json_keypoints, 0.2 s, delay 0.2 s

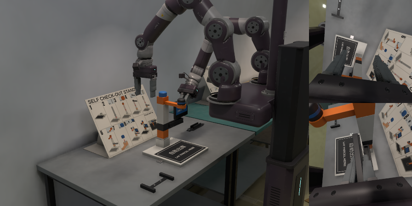R 405 -1 199, -2 70 -71, 100 2 -1, 16. L 398 271 324, 0 1 -100, 99 13 0, 67. Base. Camera -547 1308 676, 63 -73 -27, -76 -65 -1
{"right": {"points": [407.4, -85.1, 284.3, 387.0, -1.2, 199.0, 422.9, -0.4, 198.8]}, "left": {"points": [398.7, 270.4, 444.3, 441.7, 276.8, 324.3, 355.3, 265.5, 324.4]}, "base": [0.0, 0.0, 0.000]}

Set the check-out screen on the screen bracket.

{"right": {"points": [424.8, -66.0, 267.2, 414.6, 18.9, 182.4, 434.7, 19.0, 182.5]}, "left": {"points": [398.5, 270.7, 444.3, 441.5, 277.0, 324.3, 355.0, 265.7, 324.4]}}
